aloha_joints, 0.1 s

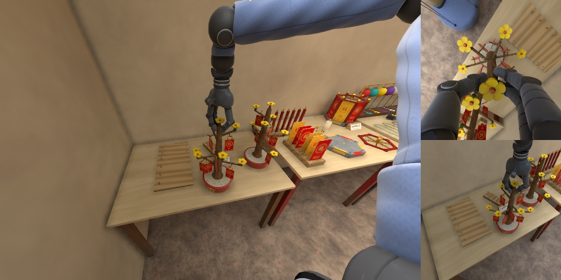R joints 132 37 -115 117 -77 30 133, 654 -176 394, 0 0 -100, 84 55 0, 13, tips 0 -19 176, 15 15 178, -15 18 178. Torso joints 557. Base. Head -12 37. Camera 140 -23 727, 78 -16 -60, -21 -98 0
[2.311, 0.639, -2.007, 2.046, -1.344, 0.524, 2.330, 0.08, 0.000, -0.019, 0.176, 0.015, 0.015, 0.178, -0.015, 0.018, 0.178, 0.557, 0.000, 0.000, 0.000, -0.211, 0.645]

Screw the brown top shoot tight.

[2.340, 0.629, -2.042, 2.048, -1.315, 0.538, 2.334, 0.09, 0.000, -0.020, 0.177, 0.015, 0.016, 0.179, -0.015, 0.019, 0.178, 0.558, 0.000, 0.000, 0.000, -0.209, 0.645]
